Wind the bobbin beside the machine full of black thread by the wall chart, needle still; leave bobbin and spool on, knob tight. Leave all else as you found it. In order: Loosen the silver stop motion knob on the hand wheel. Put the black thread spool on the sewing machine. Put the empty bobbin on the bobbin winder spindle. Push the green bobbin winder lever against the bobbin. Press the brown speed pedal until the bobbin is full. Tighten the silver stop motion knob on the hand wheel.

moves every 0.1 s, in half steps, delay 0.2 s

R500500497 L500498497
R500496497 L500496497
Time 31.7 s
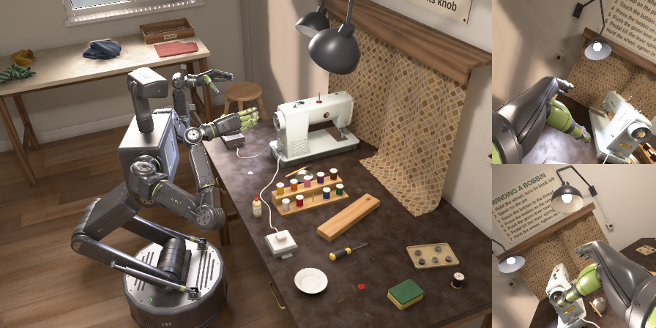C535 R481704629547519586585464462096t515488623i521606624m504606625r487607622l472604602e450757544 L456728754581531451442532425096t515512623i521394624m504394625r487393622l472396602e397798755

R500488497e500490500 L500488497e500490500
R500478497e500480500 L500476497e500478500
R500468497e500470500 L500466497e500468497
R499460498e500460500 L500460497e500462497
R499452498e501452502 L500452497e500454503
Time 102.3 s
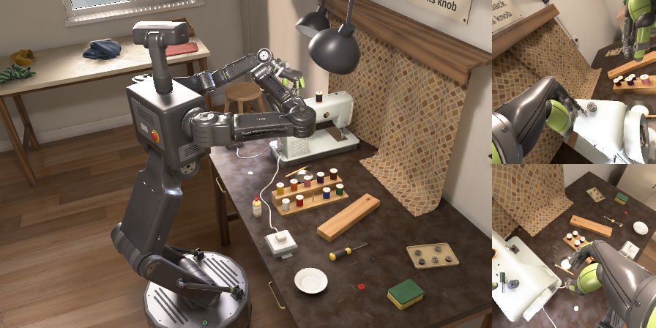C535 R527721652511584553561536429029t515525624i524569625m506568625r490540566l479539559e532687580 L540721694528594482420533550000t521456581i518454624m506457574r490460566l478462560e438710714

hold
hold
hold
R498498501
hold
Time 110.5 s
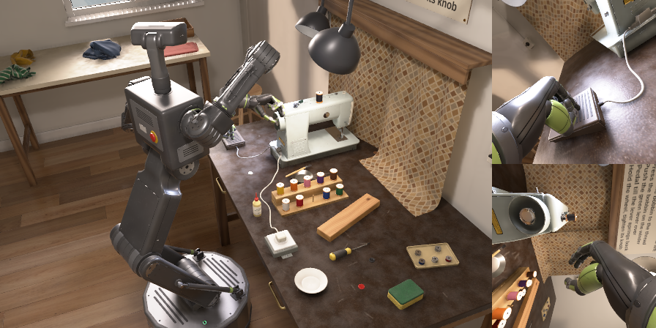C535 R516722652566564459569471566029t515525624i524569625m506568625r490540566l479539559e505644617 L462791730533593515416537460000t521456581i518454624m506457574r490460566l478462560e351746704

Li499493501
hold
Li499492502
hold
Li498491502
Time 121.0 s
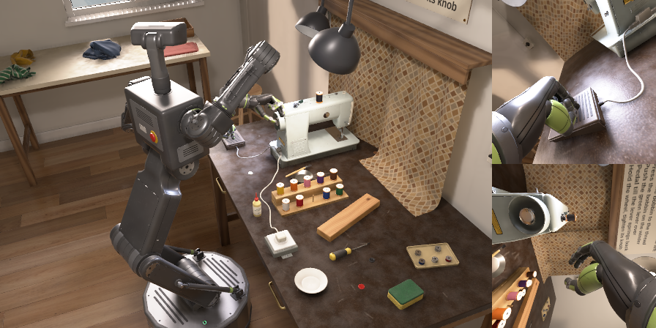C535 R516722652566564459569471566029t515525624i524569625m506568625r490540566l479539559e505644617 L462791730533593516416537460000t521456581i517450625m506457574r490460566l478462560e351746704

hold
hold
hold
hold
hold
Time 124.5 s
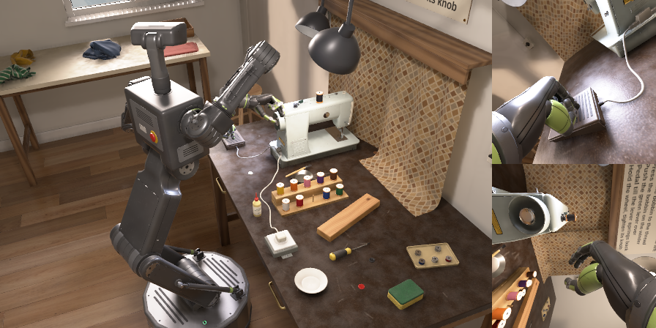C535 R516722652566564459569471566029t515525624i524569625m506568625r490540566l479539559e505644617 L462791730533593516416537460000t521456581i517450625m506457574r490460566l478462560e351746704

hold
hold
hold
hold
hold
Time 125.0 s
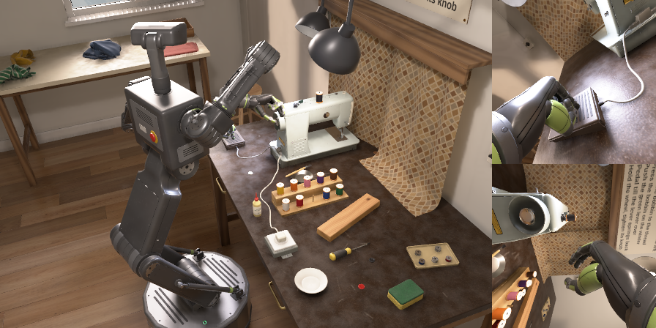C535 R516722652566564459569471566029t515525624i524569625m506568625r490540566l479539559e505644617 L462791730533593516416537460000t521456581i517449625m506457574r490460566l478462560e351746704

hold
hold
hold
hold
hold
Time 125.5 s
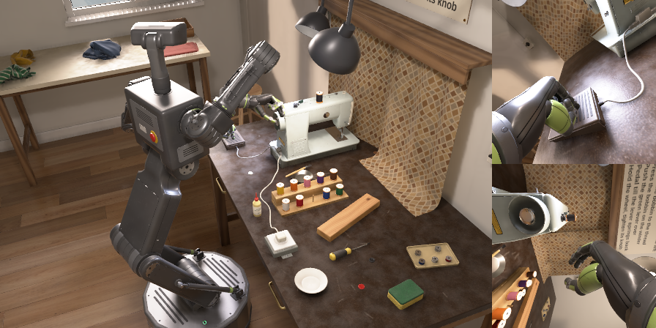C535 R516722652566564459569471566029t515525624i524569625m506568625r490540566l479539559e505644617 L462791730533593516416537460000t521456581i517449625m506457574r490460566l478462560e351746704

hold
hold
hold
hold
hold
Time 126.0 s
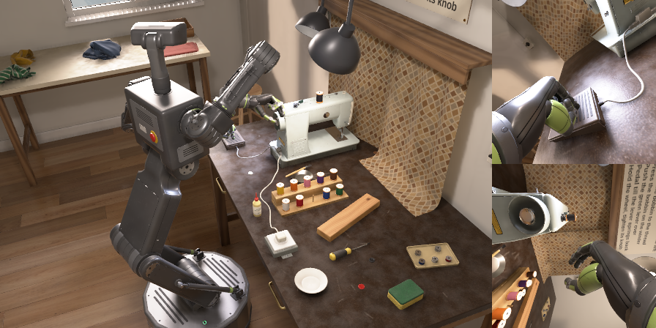C535 R516722652566564459569471566029t515525624i524569625m506568625r490540566l479539559e505644617 L462791730533593516416537460000t521456581i517449625m506457574r490460566l478462560e351746704

hold
hold
hold
hold
hold
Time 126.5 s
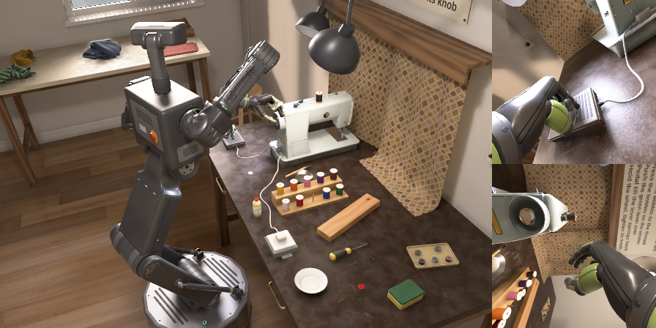C535 R516722652566564459569471566029t515525624i524569625m506568625r490540566l479539559e505644617 L462791730533593516416537460000t521456581i517449625m506457574r490460566l478462560e351746704

hold
hold
hold
hold
hold
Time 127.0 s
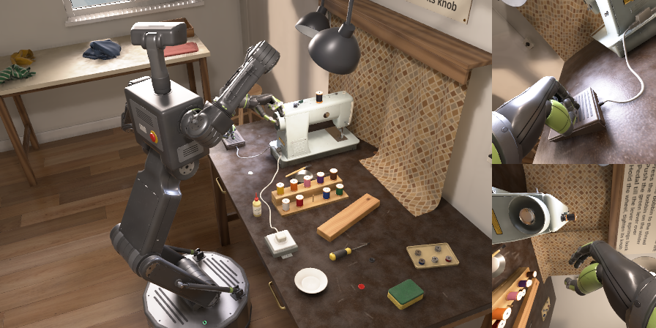C535 R516722652566564459569471566029t515525624i524569625m506568625r490540566l479539559e505644617 L462791730533593516416537460000t521456581i517449625m506457574r490460566l478462560e351746704

hold
hold
hold
hold
hold
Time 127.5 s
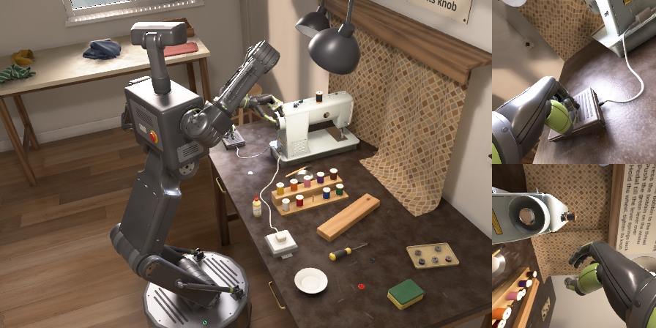C535 R516722652566564459569471566029t515525624i524569625m506568625r490540566l479539559e505644617 L462791730533593516416537460000t521456581i517449625m506457574r490460566l478462560e351746704

hold
hold
hold
hold
hold
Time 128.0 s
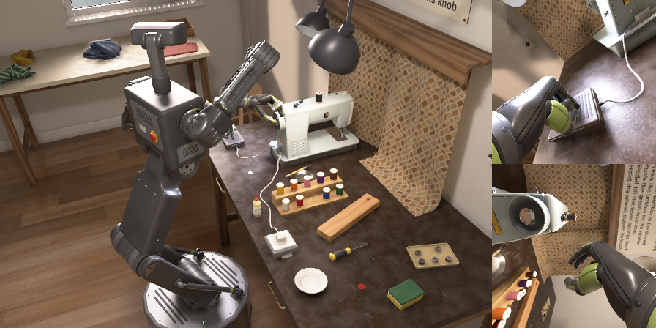C535 R516722652566564459569471566029t515525624i524569625m506568625r490540566l479539559e505644617 L462791730533593516416537460000t521456581i517449625m506457574r490460566l478462560e351746704

hold
hold
hold
hold
hold
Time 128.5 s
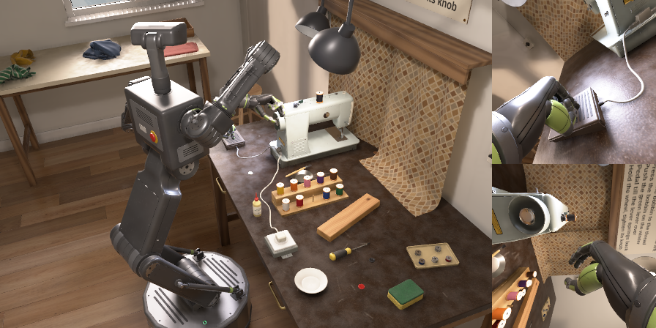C535 R516722652566564459569471566029t515525624i524569625m506568625r490540566l479539559e505644617 L462791730533593516416537460000t521456581i517449625m506457574r490460566l478462560e351746704

hold
hold
hold
hold
hold
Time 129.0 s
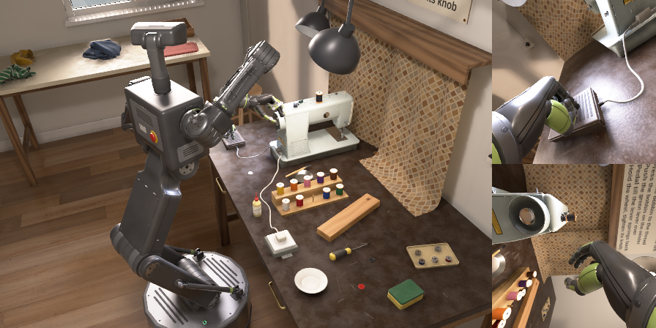C535 R516722652566564459569471566029t515525624i524569625m506568625r490540566l479539559e505644617 L462791730533593516416537460000t521456581i517449625m506457574r490460566l478462560e351746704

hold
hold
hold
hold
hold
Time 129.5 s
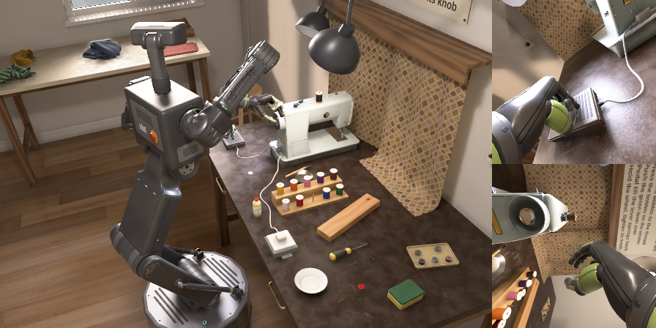C535 R516722652566564459569471566029t515525624i524569625m506568625r490540566l479539559e505644617 L462791730533593516416537460000t521456581i517449625m506457574r490460566l478462560e351746704

hold
hold
hold
hold
hold
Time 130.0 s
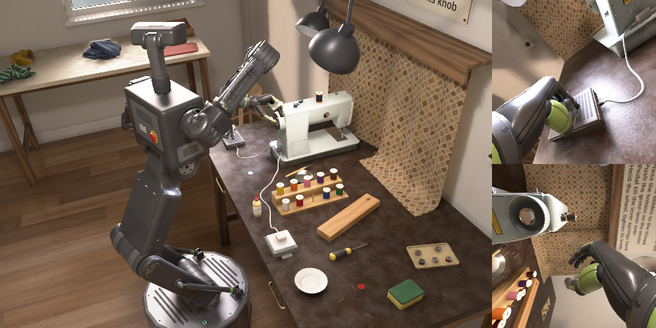C535 R516722652566564459569471566029t515525624i524569625m506568625r490540566l479539559e505644617 L462791730533593516416537460000t521456581i517449625m506457574r490460566l478462560e351746704

hold
hold
hold
hold
hold
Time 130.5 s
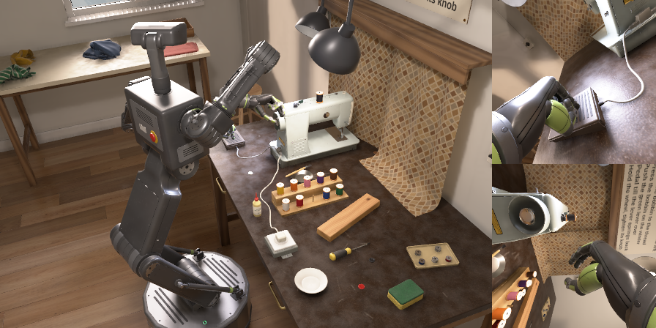C535 R516722652566564459569471566029t515525624i524569625m506568625r490540566l479539559e505644617 L462791730533593516416537460000t521456581i517449625m506457574r490460566l478462560e351746704

hold
hold
hold
hold
hold
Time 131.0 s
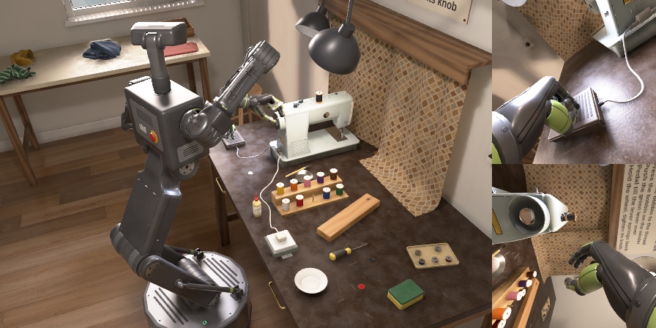C535 R516722652566564459569471566029t515525624i524569625m506568625r490540566l479539559e505644617 L462791730533593516416537460000t521456581i517449625m506457574r490460566l478462560e351746704

hold
hold
hold
hold
hold
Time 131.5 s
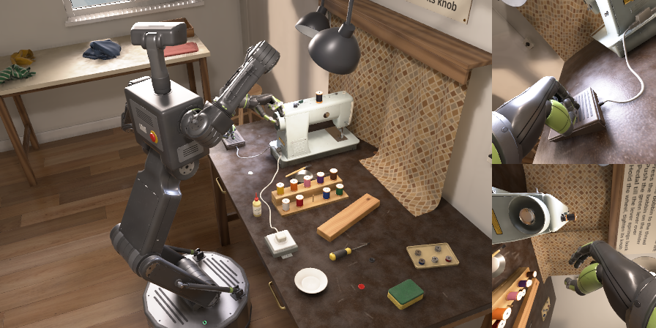C535 R516722652566564459569471566029t515525624i524569625m506568625r490540566l479539559e505644617 L462791730533593516416537460000t521456581i517449625m506457574r490460566l478462560e351746704

hold
hold
hold
hold
hold
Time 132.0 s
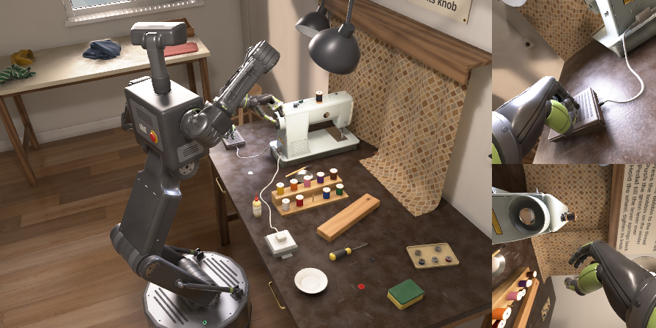C535 R516722652566564459569471566029t515525624i524569625m506568625r490540566l479539559e505644617 L462791730533593516416537460000t521456581i517449625m506457574r490460566l478462560e351746704

hold
hold
hold
hold
hold
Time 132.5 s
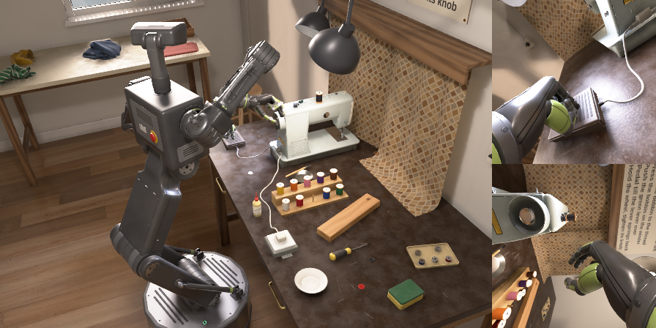C535 R516722652566564459569471566029t515525624i524569625m506568625r490540566l479539559e505644617 L462791730533593516416537460000t521456581i517449625m506457574r490460566l478462560e351746704

hold
hold
hold
hold
hold
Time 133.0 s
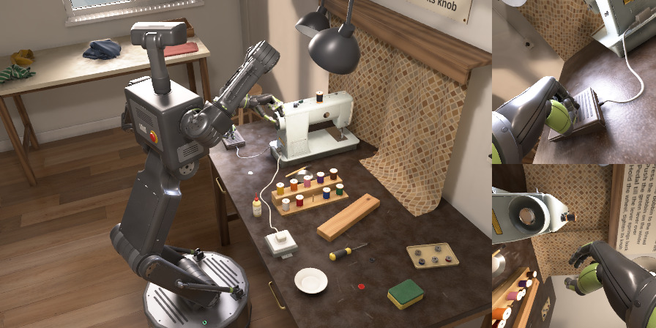C535 R516722652566564459569471566029t515525624i524569625m506568625r490540566l479539559e505644617 L462791730533593516416537460000t521456581i517449625m506457574r490460566l478462560e351746704

hold
hold
hold
hold
hold
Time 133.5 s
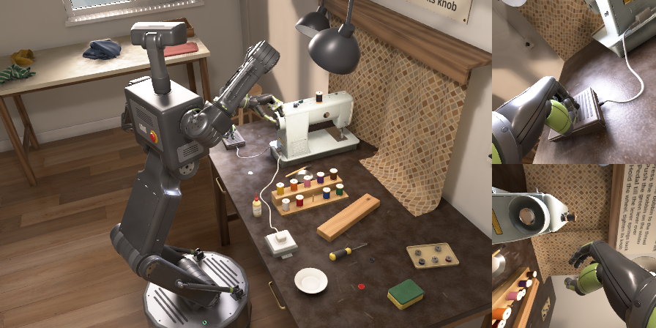C535 R516722652566564459569471566029t515525624i524569625m506568625r490540566l479539559e505644617 L462791730533593516416537460000t521456581i517449625m506457574r490460566l478462560e351746704

hold
hold
hold
hold
hold
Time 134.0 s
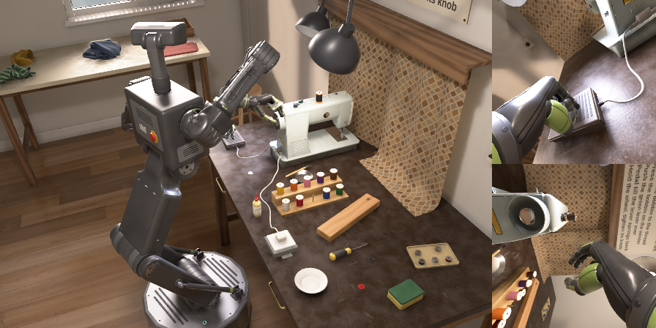C535 R516722652566564459569471566029t515525624i524569625m506568625r490540566l479539559e505644617 L462791730533593516416537460000t521456581i517449625m506457574r490460566l478462560e351746704

hold
hold
hold
hold
hold
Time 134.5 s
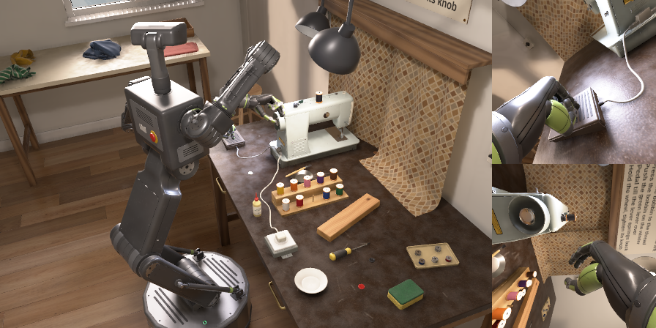C535 R516722652566564459569471566029t515525624i524569625m506568625r490540566l479539559e505644617 L462791730533593516416537460000t521456581i517449625m506457574r490460566l478462560e351746704

hold
hold
hold
hold
hold
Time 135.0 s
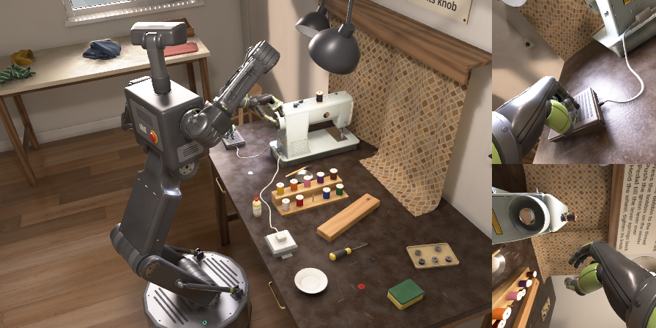C535 R516722652566564459569471566029t515525624i524569625m506568625r490540566l479539559e505644617 L462791730533593516416537460000t521456581i517449625m506457574r490460566l478462560e351746704

hold
hold
hold
hold
hold
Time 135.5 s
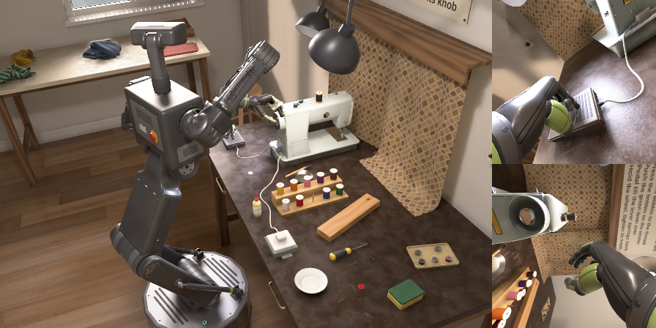C535 R516722652566564459569471566029t515525624i524569625m506568625r490540566l479539559e505644617 L462791730533593516416537460000t521456581i517449625m506457574r490460566l478462560e351746704

hold
hold
hold
hold
hold
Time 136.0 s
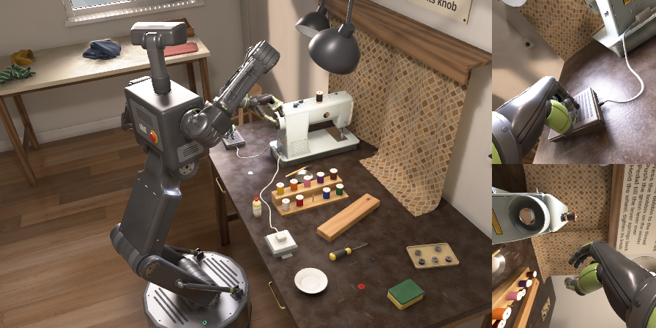C535 R516722652566564459569471566029t515525624i524569625m506568625r490540566l479539559e505644617 L462791730533593516416537460000t521456581i517449625m506457574r490460566l478462560e351746704

hold
hold
hold
hold
hold
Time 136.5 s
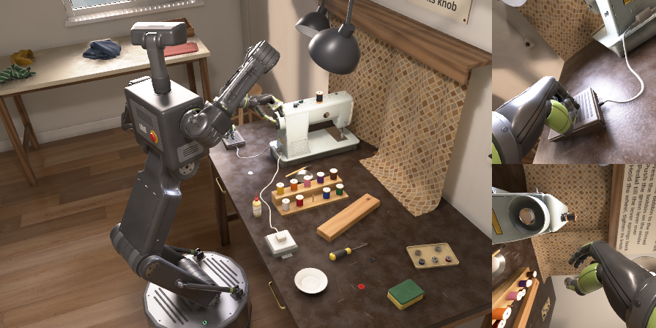C535 R516722652566564459569471566029t515525624i524569625m506568625r490540566l479539559e505644617 L462791730533593516416537460000t521456581i517449625m506457574r490460566l478462560e351746704

hold
hold
hold
hold
hold
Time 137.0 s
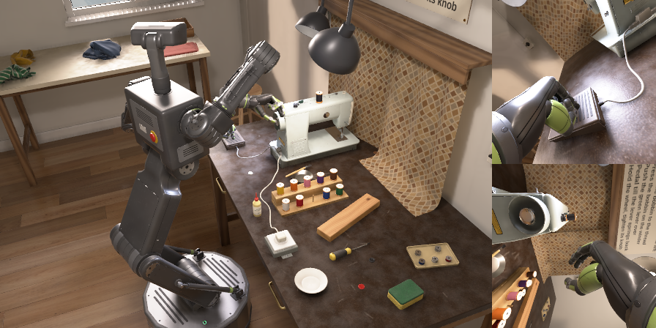C535 R516722652566564459569471566029t515525624i524569625m506568625r490540566l479539559e505644617 L462791730533593516416537460000t521456581i517449625m506457574r490460566l478462560e351746704

hold
hold
hold
hold
hold
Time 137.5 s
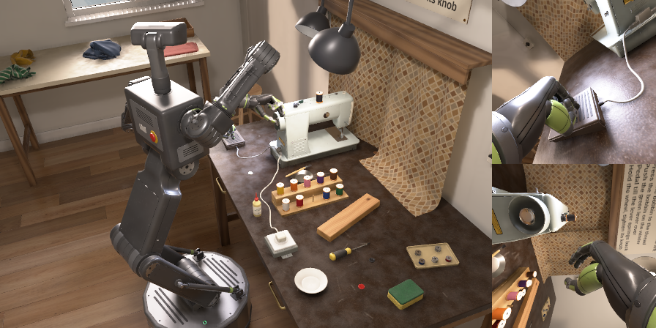C535 R516722652566564459569471566029t515525624i524569625m506568625r490540566l479539559e505644617 L462791730533593516416537460000t521456581i517449625m506457574r490460566l478462560e351746704

hold
hold
hold
hold
hold
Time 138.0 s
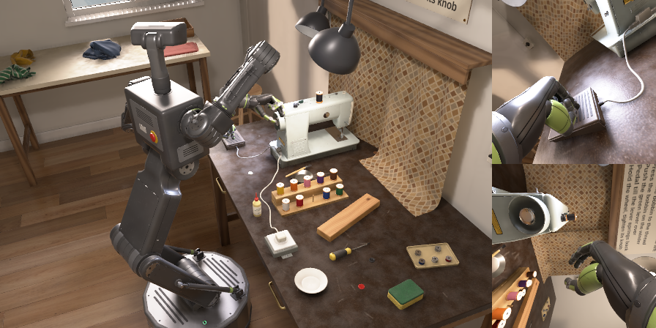C535 R516722652566564459569471566029t515525624i524569625m506568625r490540566l479539559e505644617 L462791730533593516416537460000t521456581i517449625m506457574r490460566l478462560e351746704

hold
hold
hold
hold
hold
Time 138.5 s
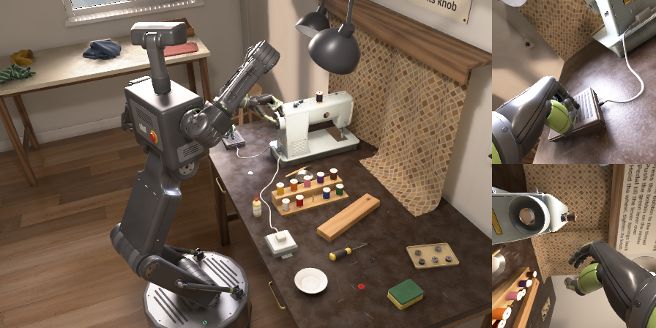C535 R516722652566564459569471566029t515525624i524569625m506568625r490540566l479539559e505644617 L462791730533593516416537460000t521456581i517449625m506457574r490460566l478462560e351746704

hold
hold
hold
hold
hold
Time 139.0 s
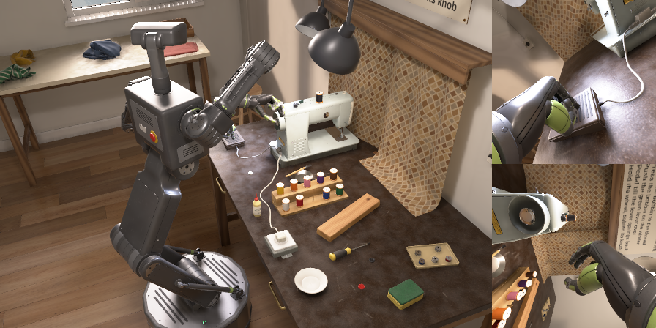C535 R516722652566564459569471566029t515525624i524569625m506568625r490540566l479539559e505644617 L462791730533593516416537460000t521456581i517449625m506457574r490460566l478462560e351746704

hold
hold
hold
hold
hold
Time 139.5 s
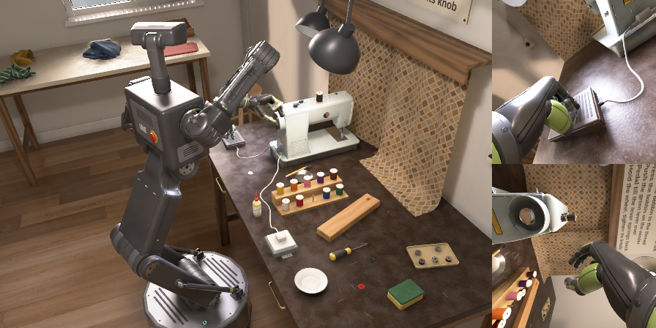C535 R516722652566564459569471566029t515525624i524569625m506568625r490540566l479539559e505644617 L462791730533593516416537460000t521456581i517449625m506457574r490460566l478462560e351746704

hold
hold
hold
hold
hold
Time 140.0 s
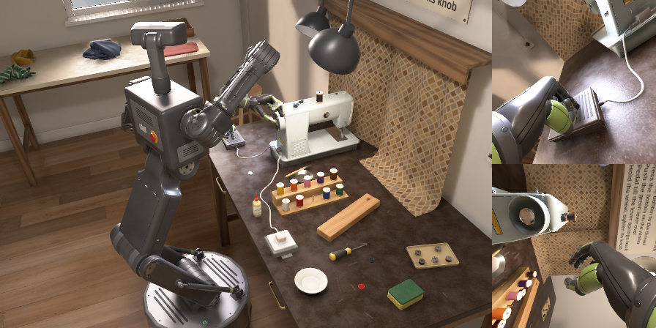C535 R516722652566564459569471566029t515525624i524569625m506568625r490540566l479539559e505644617 L462791730533593516416537460000t521456581i517449625m506457574r490460566l478462560e351746704

hold
hold
hold
hold
hold
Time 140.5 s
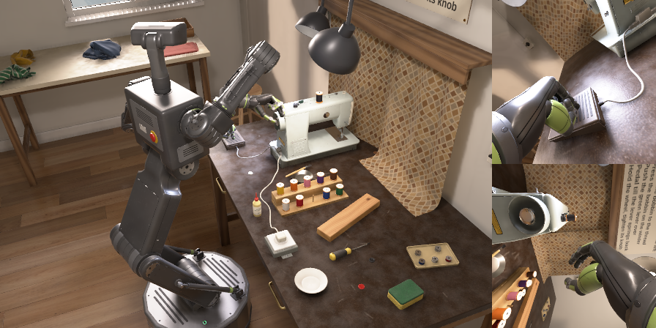C535 R516722652566564459569471566029t515525624i524569625m506568625r490540566l479539559e505644617 L462791730533593516416537460000t521456581i517449625m506457574r490460566l478462560e351746704

hold
hold
hold
hold
hold
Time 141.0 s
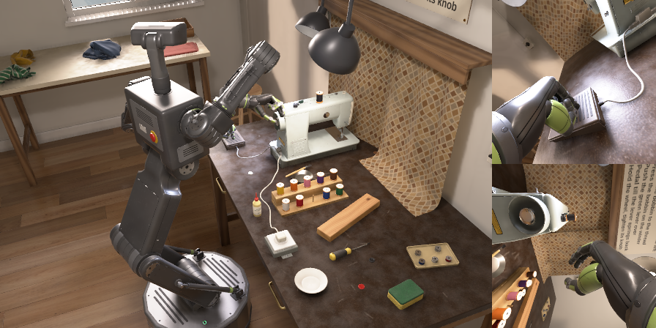C535 R516722652566564459569471566029t515525624i524569625m506568625r490540566l479539559e505644617 L462791730533593516416537460000t521456581i517449625m506457574r490460566l478462560e351746704

hold
hold
hold
hold
hold
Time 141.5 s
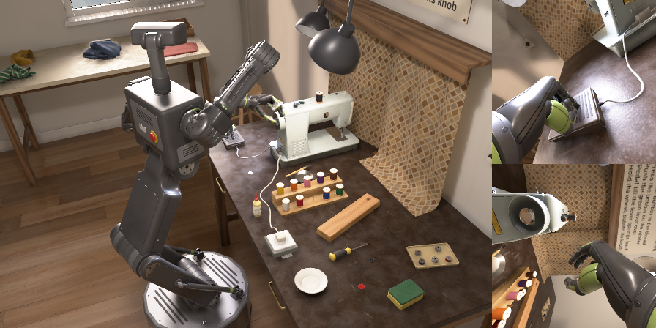C535 R516722652566564459569471566029t515525624i524569625m506568625r490540566l479539559e505644617 L462791730533593516416537460000t521456581i517449625m506457574r490460566l478462560e351746704

hold
R500504503496496498500t500494500i500506500m500506500 L498506501
R498508507492490496500 L497488500
R494512512487486493500 L497464500i499494501
R493516513482482491500 L500440500
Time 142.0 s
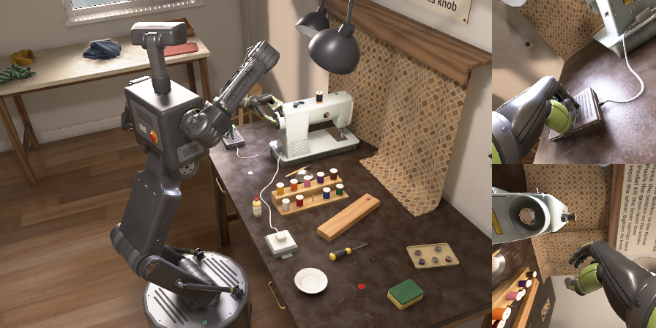C535 R516723652566563459568471567031t515524624i524570625m506570625r490540566l479539559e504644617 L462790730533593516416537460000t521456581i517449625m506457574r490460566l478462560e350746704

R489520514481476490500e494524528 L505416496i500498500
R486522514480474488500e510540525 L508402494500502500500i500503499
R484522513479474486500e518550522 L515402490500506500500i501503499
R486522514477472488500e517550517 L524408485500510500500i500502500
R487522516476472486500e515548516 L538414480498514501500i500498501
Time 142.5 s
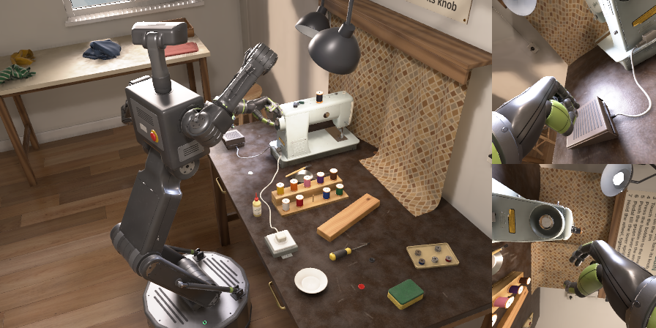C535 R514727657579550464552479583040t515519624i524575625m506574625r490540566l479539559e503650624 L462773730532594515416535459000t521456581i517450625m506457574r490460566l478462560e350739712

R487522516477474485500e514546514 L547420475500518503500i500499500
R486524514479474486500e516544510 L556428470500522500500
R487522513477474488500e511540507 L562432465500524500500
R487522513477474488500e511536504 L565436463498524501500
R489522514477472488500e508530504 L565440463498526501500
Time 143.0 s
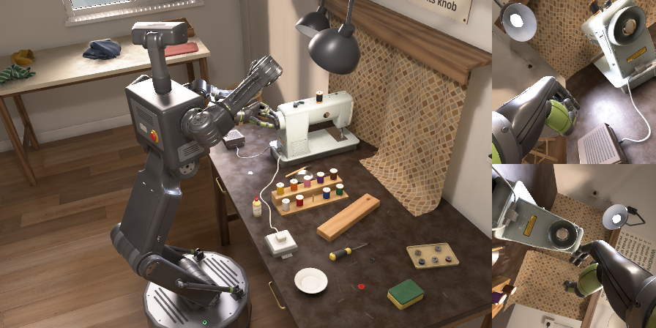C535 R511733662592532477527494596040t515519624i524575625m506574625r490540566l479539559e507663628 L473750725533594510410534472000t521456581i517452624m506457574r490460566l478462560e363734722

R489522514477472488500e505526503 L566440464500526500500
R489522514477472488500e512524498 L568440463500526500500
R490522516477472488500e515530493 L567444458498524501500
R493518516479472486500e518528488 L567448456498522501500
R493520516480472488500e519526485 L565460447500520500500
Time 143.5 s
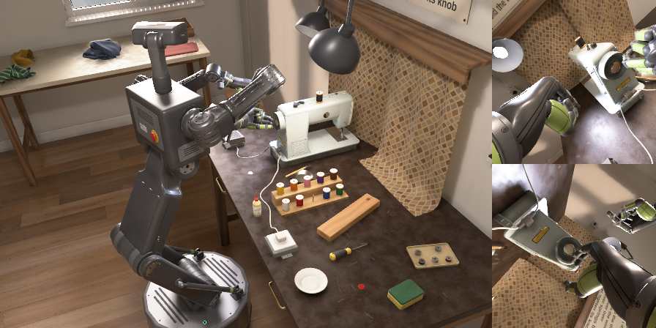C535 R508739668598517496501515599040t515519624i524575625m506574625r490540566l479539559e510671629 L492734715533595502406533494000t521456581i517452624m506457574r490460566l478462560e387730728

R493520516478472489500e520524481 L564470440499516498500
R495518519478472489500e524520475 L561488429499510498500
R498516520478472489500e524516473 L555500425
R501514520480472491500e520514471 L546508429
R502512522482476491500e521508472 L538508438
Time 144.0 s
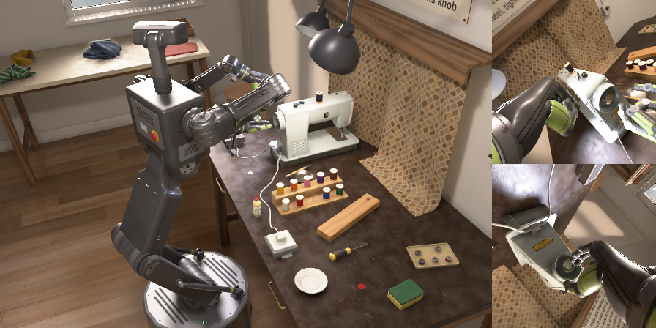C535 R506745674598507520479536591040t515519624i524575625m506574625r490540566l479539559e515678625 L510725700532595495406532510000t521456581i517452624m506457574r490460566l478462560e410726725

R503508516488482494500e513502481 L524508457500500500500
R500504510492488496500e510498487 L515502475
Re507506489 L504502489
L499500496
hold
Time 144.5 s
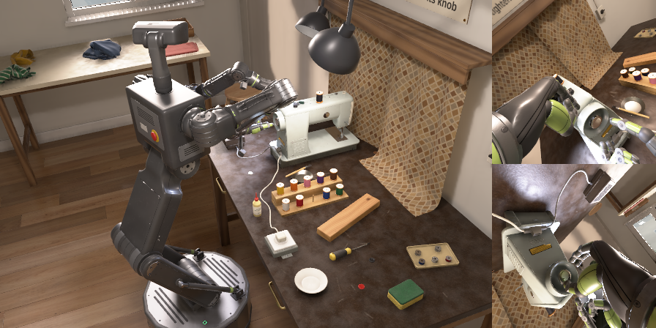C535 R507748680592505538465550579041t515519624i524575625m506574625r490540566l479539559e519680619 L519727686532595495406532510000t521456581i517452624m506457574r490460566l478462560e421727718

hold
hold
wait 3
R496496498
R495496497
hold
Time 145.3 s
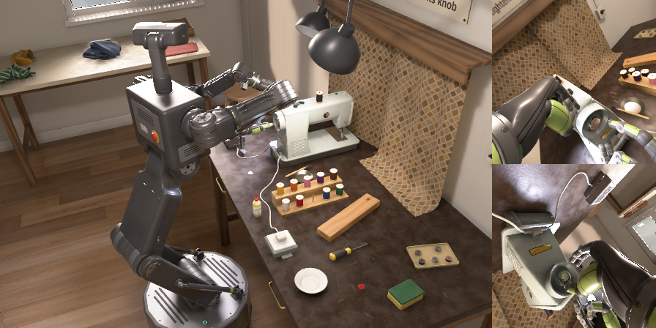C535 R507748680592505538465551579041t515519624i524575625m506574625r490540566l479539559e519681618 L519728686532595495406532510000t521456581i517452624m506457574r490460566l478462560e421728718

R499498498
hold
hold
R507496502 L496504498
R518494506e513500481 L493512498
R528492508e520510468 L493516498
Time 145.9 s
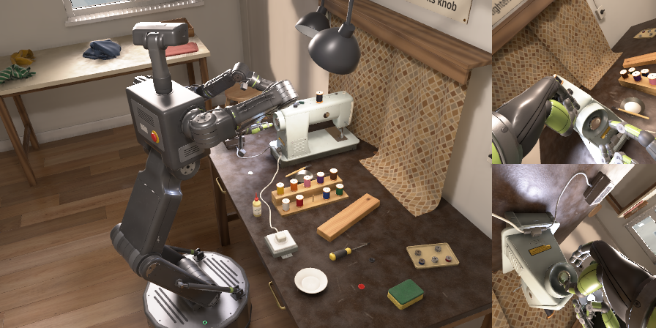C535 R507748680592505538465551579041t515519624i524575625m506574625r490540566l479539559e519681618 L519728686532595495406532510000t521456581i517452624m506457574r490460566l478462560e421728718

R532492510503500500500e524518460 L493518498
R526494507e518518468 L496518498
R518494503e512508477 L499514498
R514496504e509510482 L499512498i499497501
R511500504e509514482 L497518500
